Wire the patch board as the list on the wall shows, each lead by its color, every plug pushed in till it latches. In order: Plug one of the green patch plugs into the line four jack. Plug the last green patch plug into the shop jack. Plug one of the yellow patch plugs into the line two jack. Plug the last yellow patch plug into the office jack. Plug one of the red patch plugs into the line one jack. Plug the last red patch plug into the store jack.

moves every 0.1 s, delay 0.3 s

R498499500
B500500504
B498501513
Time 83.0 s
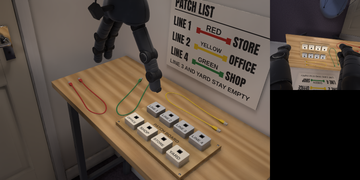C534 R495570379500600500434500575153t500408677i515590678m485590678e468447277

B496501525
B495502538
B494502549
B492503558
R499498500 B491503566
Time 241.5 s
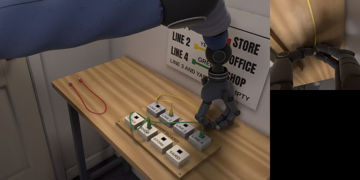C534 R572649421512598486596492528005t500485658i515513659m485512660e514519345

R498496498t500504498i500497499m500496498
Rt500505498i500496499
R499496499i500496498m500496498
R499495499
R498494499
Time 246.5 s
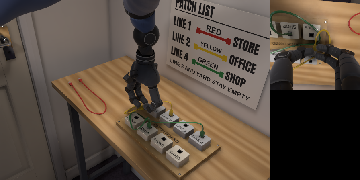C534 R509637430500600500437500578004t500486659i515513660m485511661e506495336

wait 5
R499499499
R501501499
R502502499
R502502499
R501502499
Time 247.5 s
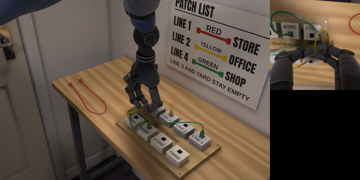C534 R510637430500600500437500578004t500486659i515513660m485511661e506495336

R501501499
R501501499t500506496m500494497
R500501499
R499501499
R499500500
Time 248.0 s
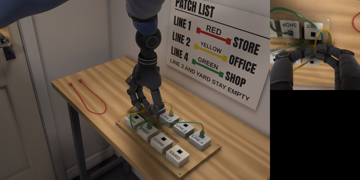C534 R511639430500600500437500578004t500486659i515513660m485511661e507496336

R499500500
R499500499
R499498499
hold
hold
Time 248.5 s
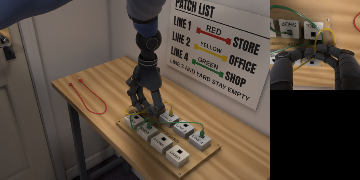C534 R511640430500600500437500578004t500485659i515513660m485511661e507497336

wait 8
R500498500
hold
hold
hold
hold
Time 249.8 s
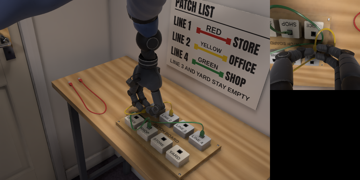C534 R511640430500600500437500578004t500485659i515513660m485511661e507497336

R500498500
R500497500
R500496500
R500495500
R500495501
R501494501
R502494502
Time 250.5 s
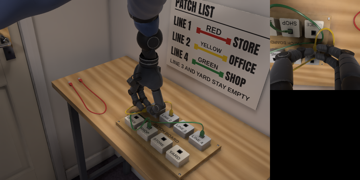C534 R512639430500600500437500578004t500485659i515513660m485511661e507496336

R501494501
R501495501
R502495501
R502496501
R501496501
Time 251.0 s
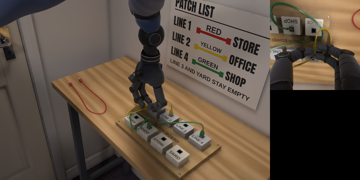C534 R513637431500600500437500578004t500485659i515513660m485511661e506495337

R501497501
R500498500
R499499499
hold
hold
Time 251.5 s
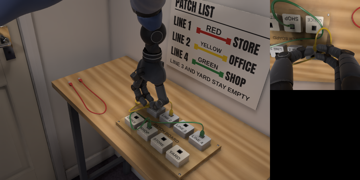C534 R514636432500600500437500578004t500485659i515513660m485511661e506495337

hold
R498499499
R496499498
R495500496
R495500496
R495500496
R495500496
R495501496
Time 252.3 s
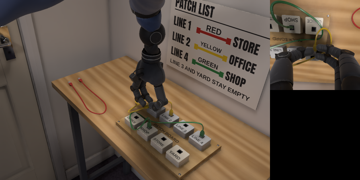C534 R513637431500600500437500578004t500485659i515513660m485511661e506495336

R495502497
R497503498
R498503499
R499502499
R499501499
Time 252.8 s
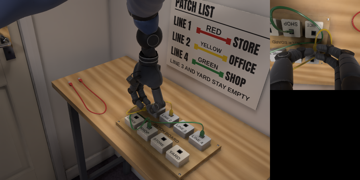C534 R511638430500600500437500578004t500485659i515513660m485511661e507496336

R499500500
hold
R500498500
R500498500
hold
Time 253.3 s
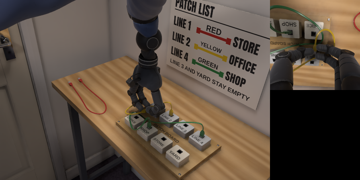C534 R511640430500600500437500578004t500485659i515513660m485511661e507497336

R500498500
hold
hold
hold
hold
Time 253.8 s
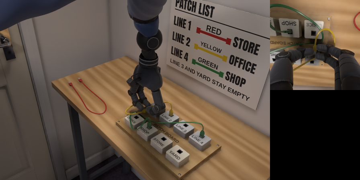C534 R512640430500600500437500578004t500485659i515513660m485511661e507497336

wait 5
R499499500
hold
hold
hold
hold
R499498500
R500497500
R500496500
R501494501
R501493501
R502493502
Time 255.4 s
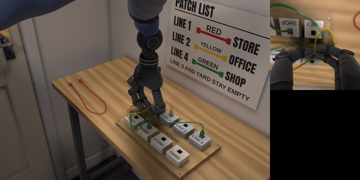C534 R512639430500600500437500578004t500485659i515513660m485511661e507497336

R502493502
R501494500
R501495500
R502495501
R502496501
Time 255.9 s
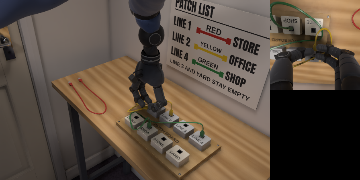C534 R513637431500600500437500578004t500485659i515513660m485511661e506496336

hold
R499498500
R499498500
hold
hold
R498499499
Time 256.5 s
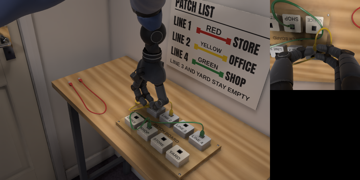C534 R514636432500600500437500578004t500485659i515513660m485511661e506495337

R497500498
R496500497
R495500496
R495501496
R495502496
R495502496
R496502497
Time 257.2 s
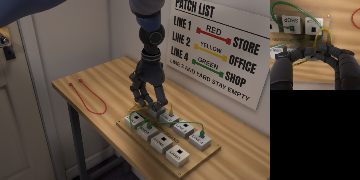C534 R513637431500600500437500578004t500485659i515513660m485511661e507496336

R497503498
R498503499
R499502499
R499501499
hold
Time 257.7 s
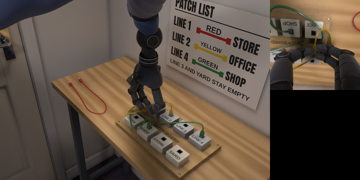C534 R511639430500600500437500578004t500485659i515513660m485511661e507497336

R499498499
hold
hold
hold
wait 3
R499499500
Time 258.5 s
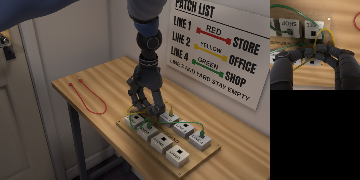C534 R512640430500600500437500578004t500485659i515513660m485511661e507498336

R500499501
R501499501
hold
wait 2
R499498500
R500497500
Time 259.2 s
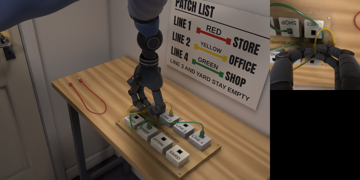C534 R512640430500600500437500578004t500485659i515513660m485511661e507498336

hold
R500496500
hold
R500496500
R500496501
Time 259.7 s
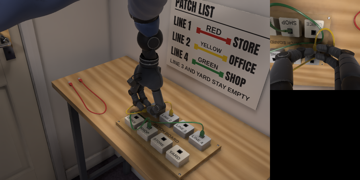C534 R512639430500600500437500578004t500485659i515513660m485511661e507498336

R500496501
R500495501
R501495501
R501495501
R501495501
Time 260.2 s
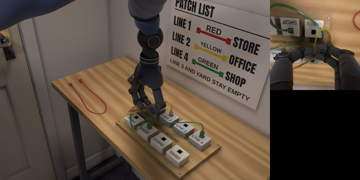C534 R512638431500600500437500578004t500485659i515513659m485511661e507497336

R501495501
R501494502
R501495502
R501496500i500495498
Rt500504498i500496499m500501501
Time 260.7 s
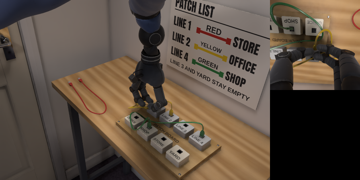C534 R513636432500600500437500578001t500486659i515513660m485506658e507496336

R499497500t500503499m500502501
hold
Rm500501500
Rt500503498
hold
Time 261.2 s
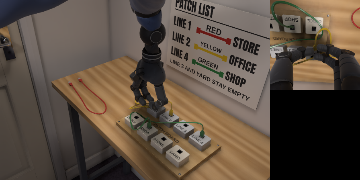C534 R514636432500600500437500578002t500486659i515513660m485507659e506496337

hold
R497498498
R496498496500501500500
R495498495500502500500
R493498495500502500500
R495501496500503500500
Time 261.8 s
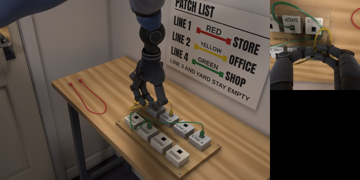C534 R513636431500600500438500578002t500486659i515513660m485507659e506496336

R498503497500504500500
R499505498500503500500
R499506499500503500500
R499505499
R499503500501501500500
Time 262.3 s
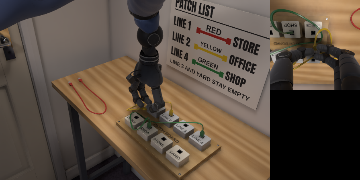C534 R512638430500600500442500582002t500486659i515513660m485507659e507497335

R499501500
R499499499500501499500
hold
R499498500500500500500
hold
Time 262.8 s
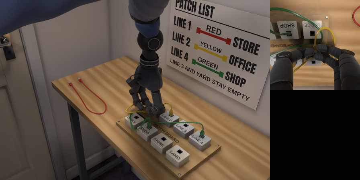C534 R512640430500600500445500583002t500486659i515513660m485507659e508499335

hold
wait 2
R500498500
R501499500
R501499500
R500498500
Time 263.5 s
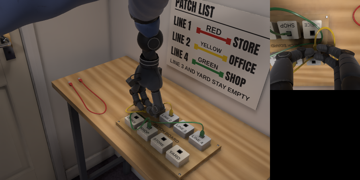C534 R512640430500600500445500583002t500486659i515513660m485507659e508499335

hold
R499497500t500504497i500495498m500499500
R500496500t500505497
R500496500
R500495500t500504498
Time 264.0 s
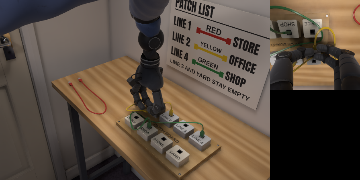C534 R513640430500600500445500583002t500486659i515513660m485507659e508499335

R501495501t500503498i500496498m500501500
R501494501
R501494501
R501494502
R502496502
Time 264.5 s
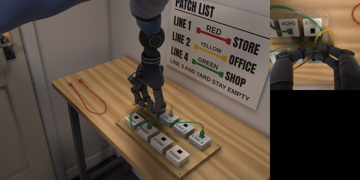C534 R514638431500600500445500583001t500487659i515513661m485507658e507498335

R503497502
R503497501
R501497501
R500498501
hold
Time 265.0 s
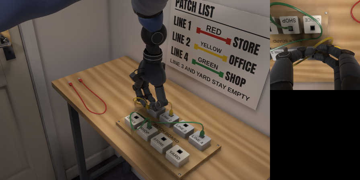C534 R515636432500600500445500583001t500487659i515513661m485507659e507498336

hold
R499495499
R498492498t500504497i500495498m500499500
R496490497t500505497i500494498m500498500
R494490495499501501500
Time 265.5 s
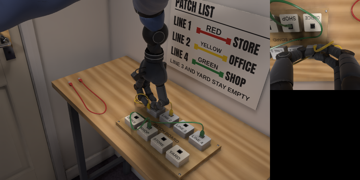C534 R516636433500600500445500583001t500487659i515513661m485507659e507497336

R492492492498502501500
R490495490497503502500t500505497i500493497
R489497489497503502500t500506497
R489498489496503502500m500499500
R488498488496504503500m500499499
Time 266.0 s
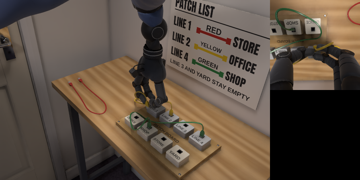C534 R513632430498600498447501585000t500487659i515514661m485505658e506495334

R488499488496504503500t500506496i500492496
R489500489497503503500m500499499
R490501490498502502500t500507496m500499500
R492500492498502501500i500491496
R494499495m500499500
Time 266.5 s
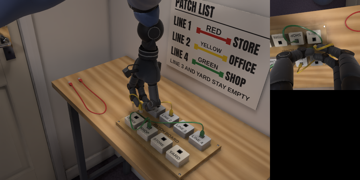C534 R507632424494599492452504588000t500487659i515514661m485504658e506495334

hold
hold
Rt500507495i500490495m500499499
Rt500508495
hold
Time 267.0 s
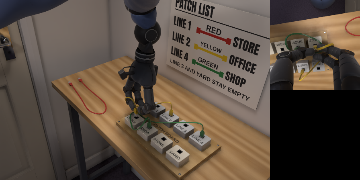C534 R505633421492599490454505589000t500488659i515514662m485503658e506495333

Rm500499500
R499499499
R499500499501501501500
R499500498503502502500t500509495i500489495
R499500498504504502500m500498500
R499500498504504502500m500498499
R499500498503504502500t500509494i500488494
R499500499502503501500m500498499
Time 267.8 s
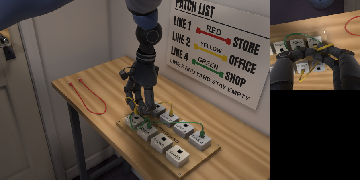C534 R505634421490599493456502590000t500488659i515514662m485503658e507498329

R499500499
R499499499501500500500
hold
hold
hold
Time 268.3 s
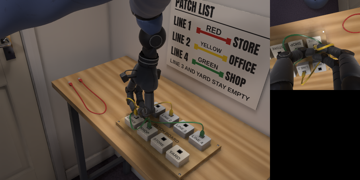C534 R505635421487599498460497592000t500488659i515514662m485502657e507499325

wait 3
R499499499
R499499498
hold
R499499499
hold
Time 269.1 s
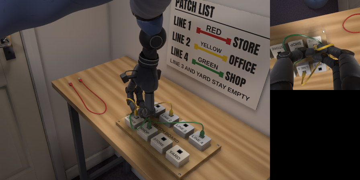C534 R505635421487599498460496592000t500488659i515514662m485502657e507499325

hold
hold
R498499499
hold
hold
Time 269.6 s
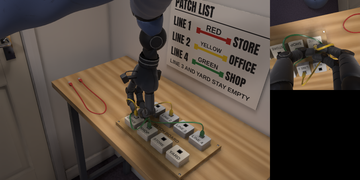C534 R505635421487599498460496592000t500488659i515514662m485502657e507499325

hold
R499499500
R499500500
R499501499
hold
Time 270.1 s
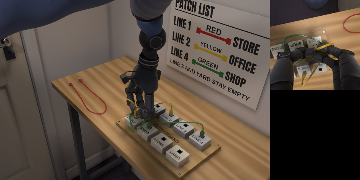C534 R505635421487599498460496592000t500488659i515514662m485502657e507499325

R499500499
R499500500
R499501500
R499501499
R498501499
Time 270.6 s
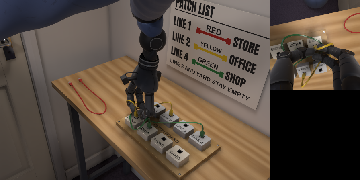C534 R505636421487599498460496592000t500488659i515514662m485502657e507500325

R498500499
R498501499
hold
R498502499
R498503499
R499498499
hold
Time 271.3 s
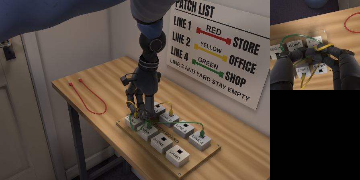C534 R505637421487599498460496592000t500488659i515515662m485502657e508501325

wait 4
R498498499
hold
hold
Rt500508495i500489495m500500499
Rt500501497i500495496m500507501
Rt500494500i500502498m500511502
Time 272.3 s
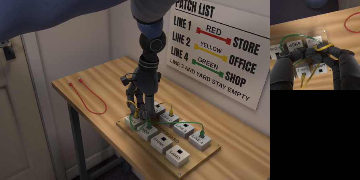C534 R505637421487599498461497592000t500488659i515515662m485502657e508501325

Rt500491501i500504498m500511502
Rt500491501i500505499m500511502
Rt500494500
Rt500496499i500501500
Rm500502500
hold
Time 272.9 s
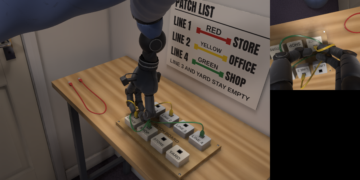C534 R505637421487599498460496592017t500479659i515519660m485517660e508501325

Rt500499500
R500497500
R501496501t500500501
R503495503500500498500
R507494505500500497500t500501501
R509493507501500497500
R510491508501500496500t500501500
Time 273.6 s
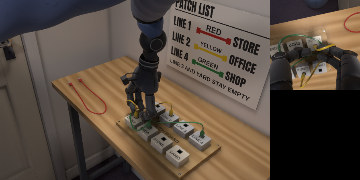C534 R506636421487599498460497592018t500478658i515519660m485518660e508501326

R506486509501500496500t500501500
R499479510
R492473513500498499500
R487470516501494499500
R480474521501489499500e494483517
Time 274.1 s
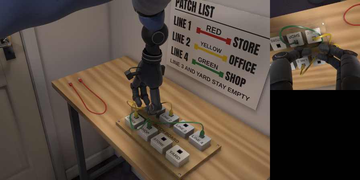C534 R510632426493600499460498592017t500479659i515519660m485518660e507498328

R473480526502485498500e494483525
R468487530503482498500e495486528
R467492530503479499500
R467495528503478499500
R468497527504477499500
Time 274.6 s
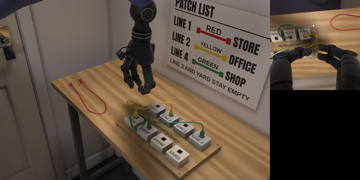C534 R500619438497600500443498582016t500480659i515519660m485518660e503488339

R468498526505476500500
R468498526505476500500
R469498526505476500500
R470500526504476501500
R471502526504476501500
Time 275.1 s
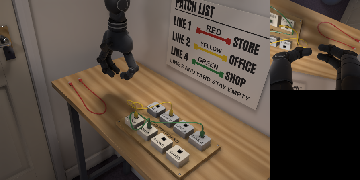C534 R482618454498600505414496550016t500480659i515519660m485518660e499481355

R471504527505476502500
R470507527505476502500
R471511526504477502500
R472515526504478502500
R473520526504479502500
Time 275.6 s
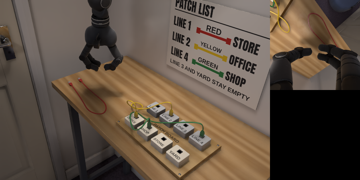C534 R464621471493599510400493502016t500480659i515519660m485518660e494478371

R474524525504480502500
R476527525504483503500
R480527522503487502500
R485525516502493501500
R489519512502497501500
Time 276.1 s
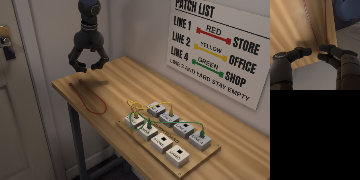C534 R449634486485598510408490463016t500480659i515519660m485518660e489482392

R493514507
R496508504
hold
hold
hold
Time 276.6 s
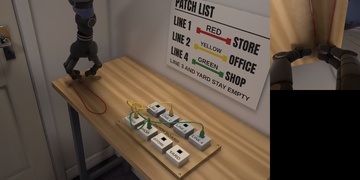C534 R444644492484598511411490456016t500480659i515519660m485518660e487487403

R498499500
R497501500
R496502500
R495502501
R495501501
